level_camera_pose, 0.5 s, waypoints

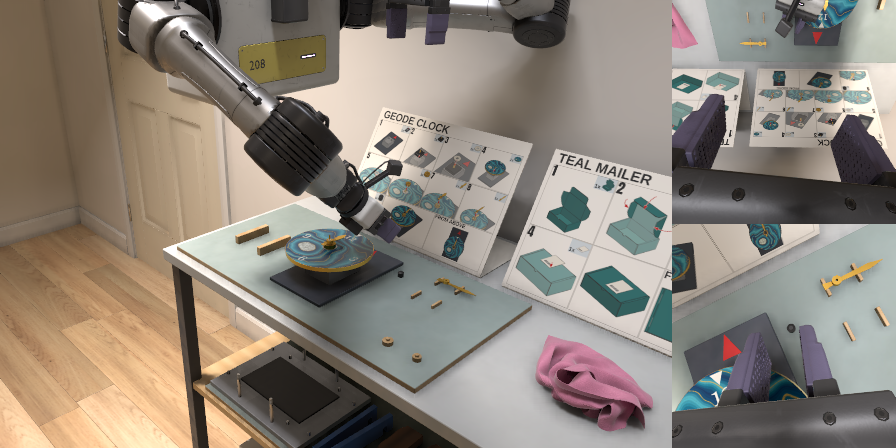R 102 540 1152, 63 70 34, 47 1 -88, 29. L 141 167 1169, -3 100 -5, -56 2 83, 94. Base. Camera 670, 0 42 91, 100 -1 0
R525635538563570534547501412029 L535542542497600495444502583094 B500500500

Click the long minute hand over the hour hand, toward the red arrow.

R549640534571570493490500400029
